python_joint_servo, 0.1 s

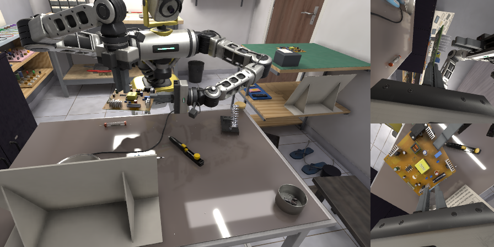R joints 117 49 -90 101 -68 105 -80, 408 -217 967, 0 1 -100, 70 71 1, 14. L joints 82 29 -98 101 8 32 -20, 367 -119 899, -24 -97 0, 0 0 100, 1. Torso joints 240. Base. Camera 1014 -243 1242, -77 29 -57, 34 94 3
right.servo_j([2.047, 0.856, -1.579, 1.770, -1.182, 1.841, -1.397])
right.gripper.move(0.014)
left.servo_j([1.434, 0.502, -1.713, 1.762, 0.141, 0.558, -0.352])
left.gripper.move(0.001)
torso.move(0.240)
base.move(0.000, 0.000, 0.000)

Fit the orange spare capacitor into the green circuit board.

right.servo_j([2.054, 0.900, -1.598, 1.741, -1.190, 1.851, -1.208])
left.servo_j([1.431, 0.503, -1.710, 1.763, 0.143, 0.560, -0.356])
left.gripper.move(0.000)
